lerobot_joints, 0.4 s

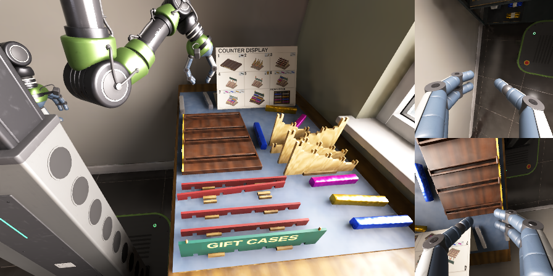R joints 31 -16 131 -35 -93 -126, 297 -424 237, 0 0 -100, 7 100 0, 36, tips 0 -27 145, 12 26 147, -12 26 147. L joints -16 -28 119 10 -104 15, 303 141 112, 42 -11 -90, -91 -2 -42, 36, tips 0 27 146, 12 -26 147, -12 -26 147. Torso joints 819. Base. Camera -401 -386 523, 77 -7 -64, -9 -100 1
{"right_j1.pos": 31.1, "right_j2.pos": -16.1, "right_j3.pos": 131.1, "right_j4.pos": -34.9, "right_j5.pos": -93.3, "right_j6.pos": -125.7, "right_grip.pos": 29, "right_thumb_x.pos": 0.0, "right_thumb_y.pos": -27.2, "right_thumb_z.pos": 145.3, "right_index_x.pos": 11.5, "right_index_y.pos": 26.1, "right_index_z.pos": 146.7, "right_middle_x.pos": -11.5, "right_middle_y.pos": 26.1, "right_middle_z.pos": 146.7, "left_j1.pos": -15.5, "left_j2.pos": -28.1, "left_j3.pos": 119.4, "left_j4.pos": 9.9, "left_j5.pos": -104.3, "left_j6.pos": 14.6, "left_grip.pos": 28, "left_thumb_x.pos": 0.0, "left_thumb_y.pos": 27.1, "left_thumb_z.pos": 145.9, "left_index_x.pos": 11.5, "left_index_y.pos": -25.6, "left_index_z.pos": 146.7, "left_middle_x.pos": -11.5, "left_middle_y.pos": -25.6, "left_middle_z.pos": 146.7, "t1.pos": 819.0, "forward.pos": 0.0, "left.pos": 0.0, "turn_left.pos": 0.0}

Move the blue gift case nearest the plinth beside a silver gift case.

{"right_j1.pos": 44.8, "right_j2.pos": -14.6, "right_j3.pos": 124.4, "right_j4.pos": -29.3, "right_j5.pos": -82.2, "right_j6.pos": -133.7, "right_grip.pos": 29, "right_thumb_x.pos": 0.0, "right_thumb_y.pos": -27.5, "right_thumb_z.pos": 145.5, "right_index_x.pos": 11.5, "right_index_y.pos": 26.5, "right_index_z.pos": 146.8, "right_middle_x.pos": -11.5, "right_middle_y.pos": 26.5, "right_middle_z.pos": 146.8, "left_j1.pos": -15.5, "left_j2.pos": -28.0, "left_j3.pos": 119.4, "left_j4.pos": 9.9, "left_j5.pos": -104.4, "left_j6.pos": 14.6, "left_grip.pos": 29, "left_thumb_x.pos": 0.0, "left_thumb_y.pos": 27.3, "left_thumb_z.pos": 146.0, "left_index_x.pos": 11.5, "left_index_y.pos": -25.9, "left_index_z.pos": 146.8, "left_middle_x.pos": -11.5, "left_middle_y.pos": -25.9, "left_middle_z.pos": 146.8, "t1.pos": 818.9, "forward.pos": 0.0, "left.pos": 0.0, "turn_left.pos": 0.0}
